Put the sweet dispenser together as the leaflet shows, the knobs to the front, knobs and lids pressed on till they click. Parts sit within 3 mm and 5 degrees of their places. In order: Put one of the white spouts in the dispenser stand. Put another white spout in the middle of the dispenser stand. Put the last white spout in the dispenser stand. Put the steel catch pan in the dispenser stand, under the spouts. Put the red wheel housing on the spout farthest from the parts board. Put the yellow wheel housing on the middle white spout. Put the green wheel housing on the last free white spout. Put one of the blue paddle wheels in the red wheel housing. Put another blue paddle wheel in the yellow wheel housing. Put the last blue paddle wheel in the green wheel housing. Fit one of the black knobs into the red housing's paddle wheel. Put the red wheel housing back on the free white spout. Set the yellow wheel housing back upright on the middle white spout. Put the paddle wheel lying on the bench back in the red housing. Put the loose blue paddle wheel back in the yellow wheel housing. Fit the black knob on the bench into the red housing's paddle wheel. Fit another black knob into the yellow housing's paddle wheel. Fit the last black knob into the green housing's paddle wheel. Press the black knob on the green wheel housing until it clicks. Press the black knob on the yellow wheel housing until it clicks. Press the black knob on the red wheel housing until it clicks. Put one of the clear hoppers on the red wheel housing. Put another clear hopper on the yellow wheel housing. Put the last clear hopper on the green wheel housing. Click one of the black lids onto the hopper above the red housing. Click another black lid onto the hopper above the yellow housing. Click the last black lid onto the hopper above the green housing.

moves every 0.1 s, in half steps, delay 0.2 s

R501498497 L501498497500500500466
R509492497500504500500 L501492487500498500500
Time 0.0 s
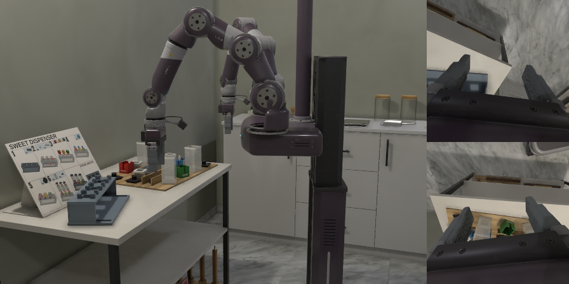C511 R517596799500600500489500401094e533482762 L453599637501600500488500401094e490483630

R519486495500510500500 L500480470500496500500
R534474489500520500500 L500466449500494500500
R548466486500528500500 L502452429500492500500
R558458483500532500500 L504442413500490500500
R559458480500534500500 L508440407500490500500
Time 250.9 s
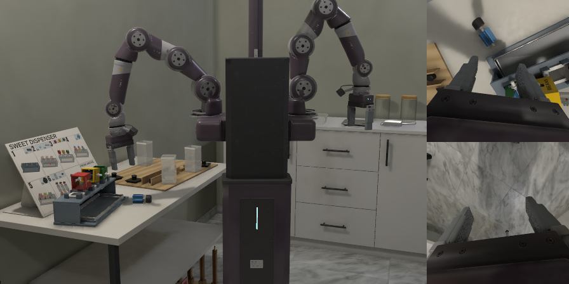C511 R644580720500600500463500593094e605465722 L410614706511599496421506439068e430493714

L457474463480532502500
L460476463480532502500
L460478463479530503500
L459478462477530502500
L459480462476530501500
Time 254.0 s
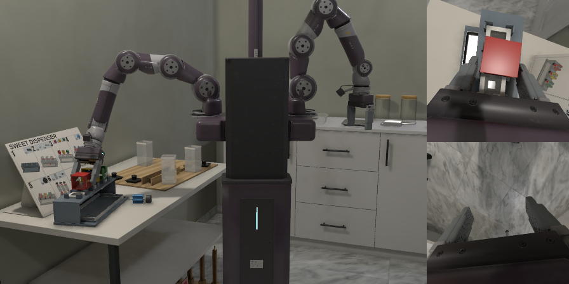C511 R644580720500600500463500593094e605465722 L380622678486580442403500523068e419514716

L501498501499500501475
hold
L503498503500500500500
hold
hold
hold
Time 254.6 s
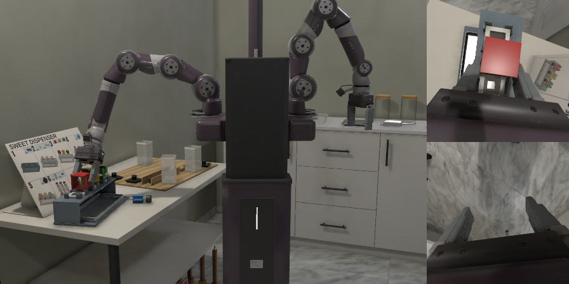C511 R644580720500600500463500593094e605465722 L380622678486580441403500523055e419514717

L501482501
L504466502
L514456506
L526452511501500501500
L539450521511504506500
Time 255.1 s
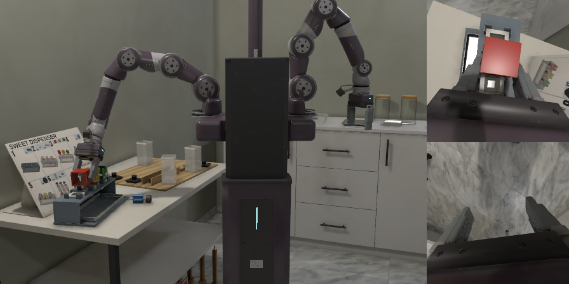C511 R644580720500600500463500593094e605465722 L381617678485580442403499524055e421509717

L548450531522506509500
L550454539531508510500
L547464541535508508500
L542472543539506507500
L538478544539506507500
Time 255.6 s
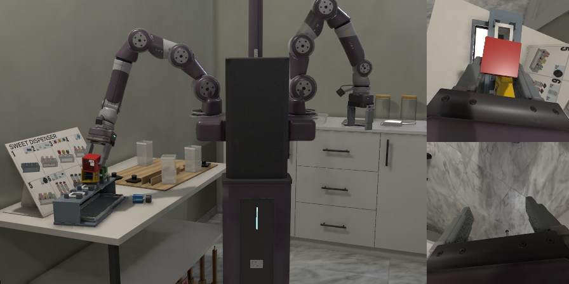C511 R644580720500600500463500593094e605465722 L391605686476588459405487528055e434491715

L532482544539506504500
L532484544540506501500
L531486545541506500500
L531488545540506499500e518482475
L531490545540506496500e514490476
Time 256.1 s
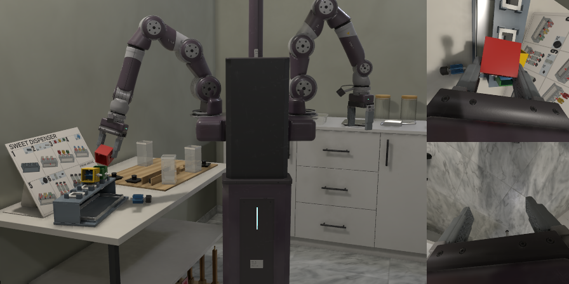C511 R644580720500600500463500593094e605465722 L400600698471596494407474525055e444481711

L529492546540506493500
L528492548539506491500
L528492548539506489500
L527490546537504487500
L528492548539504486500
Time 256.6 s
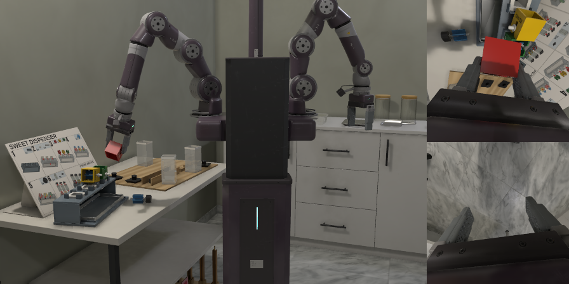C511 R644580720500600500463500593094e606465722 L407597709477593527406472520055e446480705

L527494549537506484500
L525494550536506483500
L524494552535506481500
L522496553535506479500
L519500556533506477500
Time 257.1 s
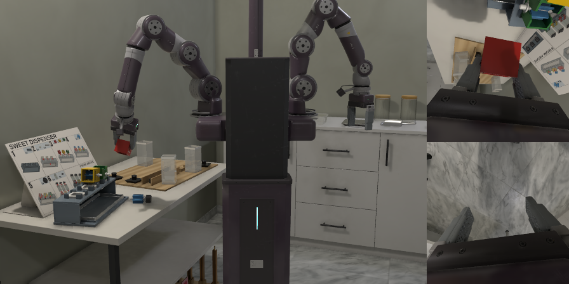C511 R644580720500600500463500593094e606465722 L414596722492582557403480516055e442484701

L513502559532504476500
L499506558531506477500
L484512553528506477500
L469516534520504484500
L463514513513502491500
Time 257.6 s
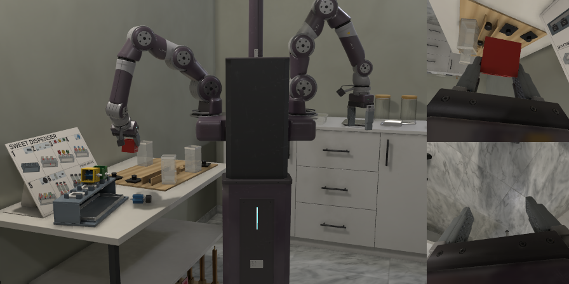C511 R644580720500600500463500593094e606465722 L415597736512563576402496518055e432496701

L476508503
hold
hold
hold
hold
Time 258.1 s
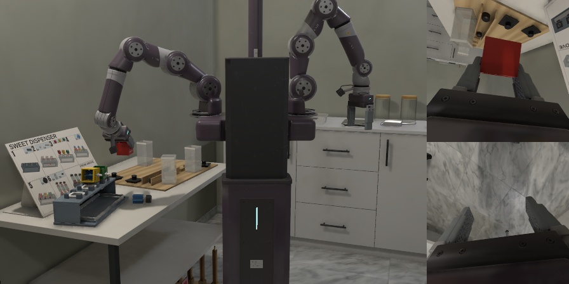C511 R644580720500600500463500593094e606465722 L410599737515558580402499519055e427502701

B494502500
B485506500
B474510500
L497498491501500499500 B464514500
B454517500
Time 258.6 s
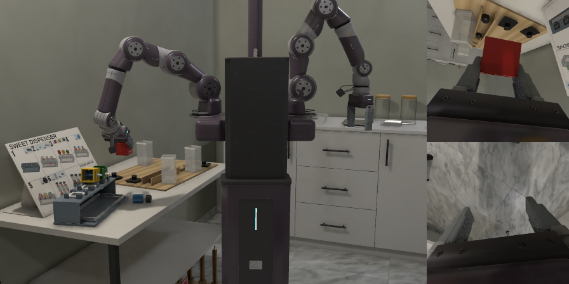C511 R642580716500600499463501593094e603465717 L408599733515559580402499519055e425502695

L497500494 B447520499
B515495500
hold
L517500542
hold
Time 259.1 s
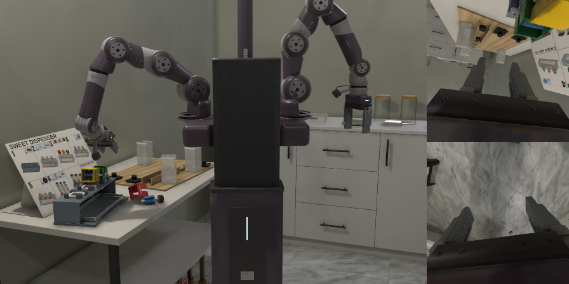C511 R633577698502600504463497593094e600466712 L399599713515555582401501517043e421501689

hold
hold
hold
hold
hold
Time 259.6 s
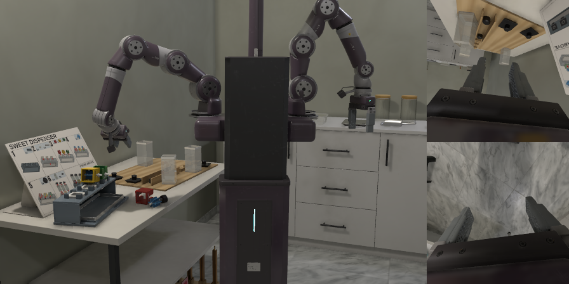C511 R641580708500600501463499593094e602465711 L407598726515558580402499519043e424502690

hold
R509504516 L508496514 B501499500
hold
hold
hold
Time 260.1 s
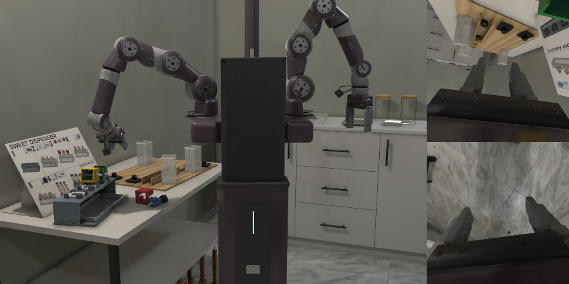C511 R640580709500600499463501593094e602465711 L406599727515558580402500519043e424502690

hold
L517498501499500501527
L534496493496500501500
L545506480486500502500
L548520475474500505500
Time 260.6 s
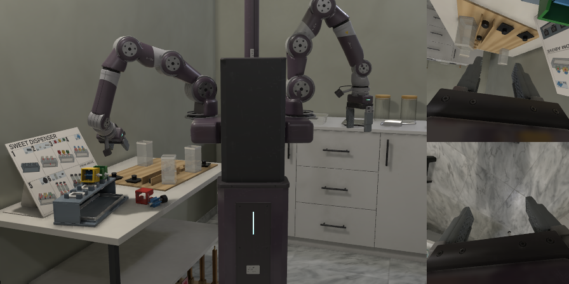C511 R640580709501600500463500593094e601465711 L408599725515559579402500519070e425501689

L543528476467500506500
L539528480464500506500
L535528481462500506500
L533526480462500506500
L532524481463500507500
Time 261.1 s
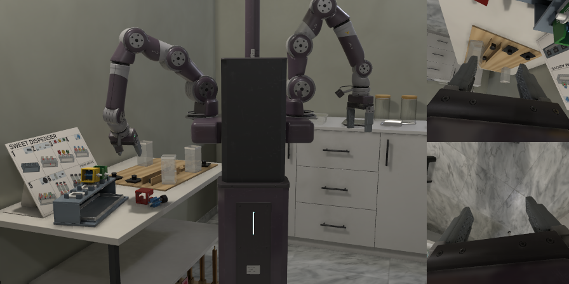C511 R640580708500600500463500593094e601465711 L419606719511579560402500518070e430493691

L532524481463500507500
L529526481462500506500
L528526480462500506500
L529526481462500506500
L530526480463500507500
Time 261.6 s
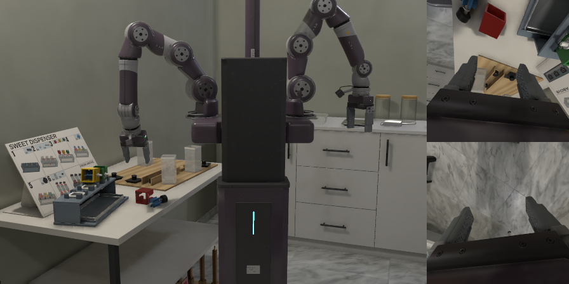C511 R640580708500600500463500593094e601465711 L427612713505595532402500518070e433489698

L535530479464500506500
L538534479466500504500
L532534484476500503500
L523532489484500504500
L512520495
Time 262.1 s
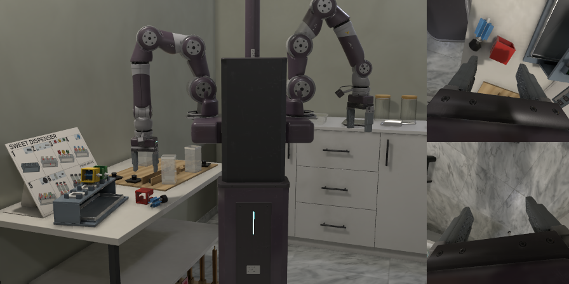C511 R640580708500600500463500593094e601465711 L436621708501600504402500518070e443494707

hold
hold
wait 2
L499500501
hold
hold
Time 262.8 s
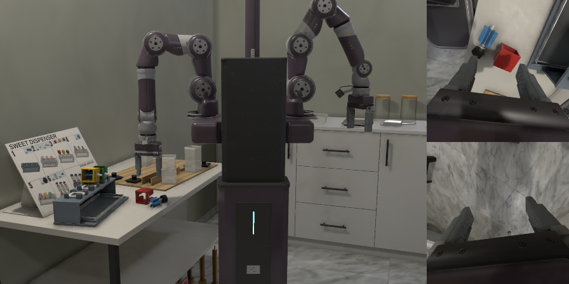C511 R640580708500600500463500593094e601465711 L437624707500600500402500518070e446497708

L499498501
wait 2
L498498510496500498496
L498498518492502497500
L496508523483506497500
L496518520475508496500
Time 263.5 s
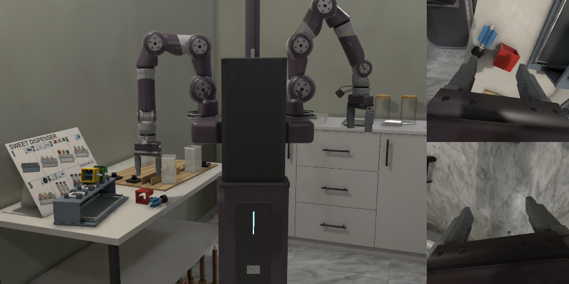C511 R640580708500600500463500593094e602465711 L436624708500600498402501518066e444497711

L498522515469510499500
L497520511467510500500
L495518510467510503500
L494516508467512506500
L494516508469514510500
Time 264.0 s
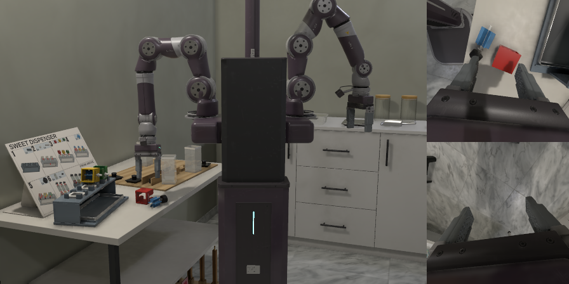C511 R640580709500600500463500593094e601465711 L435628711501596473404508525066e440504728

L494516508468514513500
L496516507470514514500
L494516505472514517500
L493518507475514520500
L494520508480514519500
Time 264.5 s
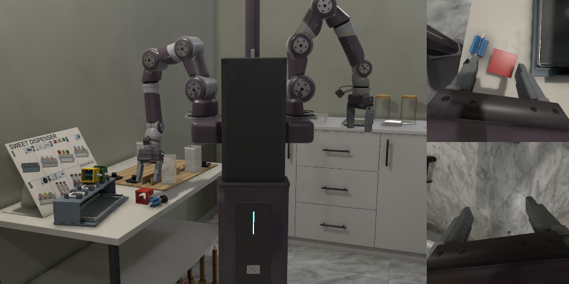C511 R640580709500600500463500593094e601465711 L434633713487584447406507535066e444517744

L494522508484512515500
L497522506490508510500
L497514503494504505500
hold
L500500500
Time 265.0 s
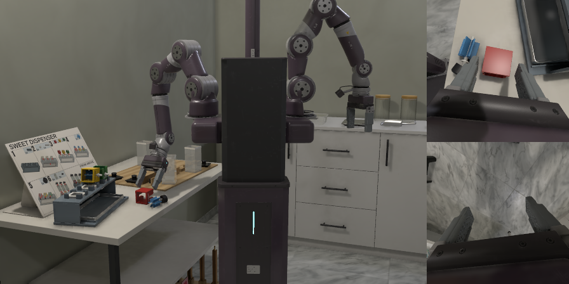C511 R640580709500600500463500593094e601465711 L432638715470572437410500543066e449528753

hold
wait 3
L501500499
hold
hold
hold
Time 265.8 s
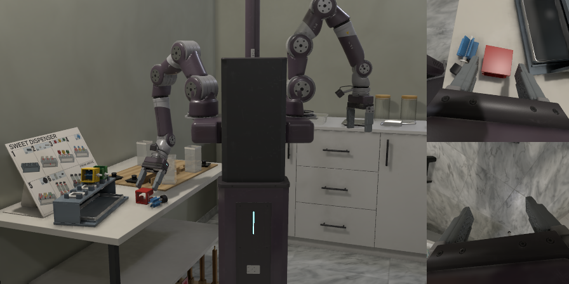C511 R640580709500600500463500593094e601465711 L432639714470571437410500543066e449528752

L497516494
L496532490
L497540491501502499500
L499538499
L500530500
L501518501501500501500
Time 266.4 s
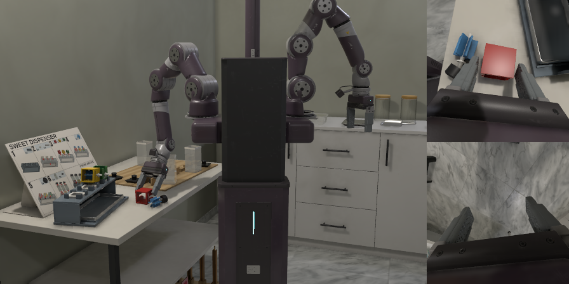C511 R640580709500600500463500593094e601465711 L432646713470572437410501544066e447536752

L501508501
hold
hold
L500498500500500500474
hold
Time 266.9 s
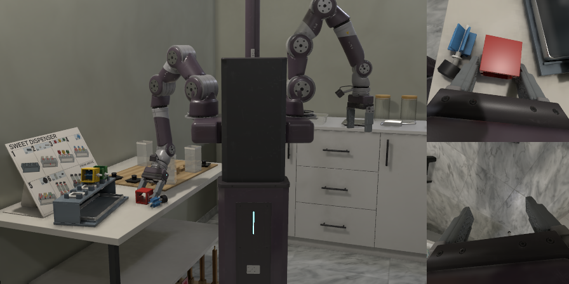C511 R640580709500600500463500593094e601465711 L432649713469572438410500544066e447539752

hold
hold
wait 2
L500484500
L501466499
L501452499
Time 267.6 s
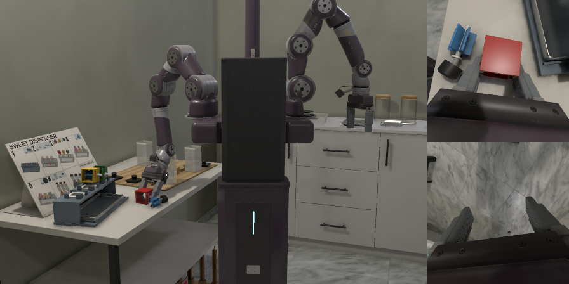C511 R640580709500600500463500593094e601465711 L432649713469572438410500544055e447537752

L499444499501498499500
L494444503512494495500
L491448503523492492500
L491456503531490490500
L490462504534490490500
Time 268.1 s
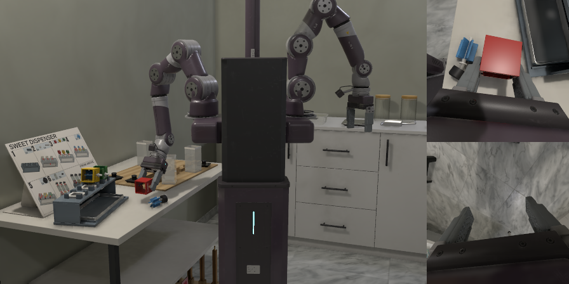C511 R640580709500600500463500593094e601465711 L431636714473577442409499542055e447520746

L490466507536490489500
L490470507536490489500
L488472508536490489500
L487472509534492490500
L486472508537492490500
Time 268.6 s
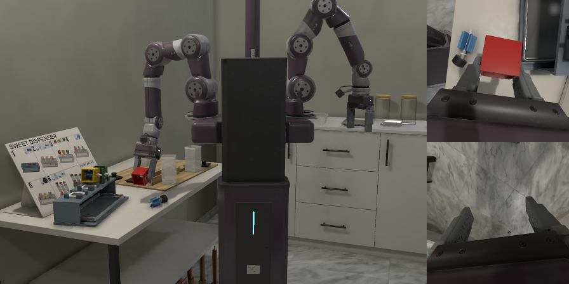C511 R640580708500600500463500593094e601465711 L429627715485594468406496533055e446503729

L486474508537492490500
L486474508537494490500
L484474509537494490500
L481472509537494490500
L480472511537496490500
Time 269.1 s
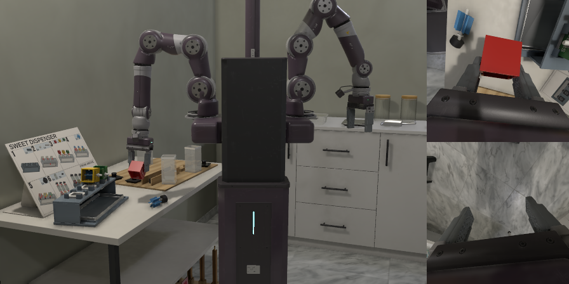C511 R640580708500600500463500593094e602465711 L425620718495600501403495525055e439493715

L480472511539496491500
L480472511539496491500
L477468511539498491500
L474466510539498491500
L471464510540500490500
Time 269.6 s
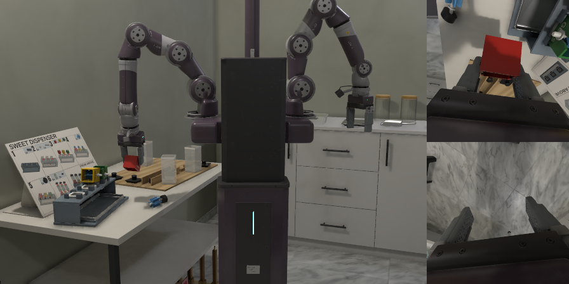C511 R640580708500600500463500593094e602465711 L419612720503594534402496519055e430489702

L467462509539500489500
L459460508536500489500
L452460510534502490500
L453474508526502492500
L459488506516500496500
